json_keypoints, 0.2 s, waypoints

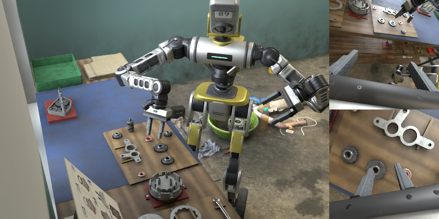R 488 -200 931, 34 -7 -94, -20 -98 0, 45. L 397 256 1070, 24 -78 -57, -91 -39 16, 110. Base. Camera 1705 242 1864, -81 -26 -53, -30 95 -2
{"right": {"points": [447.4, -191.3, 1043.6, 494.2, -168.1, 930.8, 481.3, -231.4, 930.9]}, "left": {"points": [368.4, 350.2, 1139.1, 338.2, 230.5, 1080.8, 456.0, 281.6, 1060.0]}, "base": [0.0, 0.0, 0.000]}

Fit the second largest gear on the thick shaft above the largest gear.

{"right": {"points": [454.1, -168.5, 1033.5, 499.7, -143.1, 920.8, 489.0, -206.1, 920.4]}, "left": {"points": [367.8, 350.2, 1139.0, 337.6, 230.6, 1080.7, 455.3, 281.6, 1059.9]}}
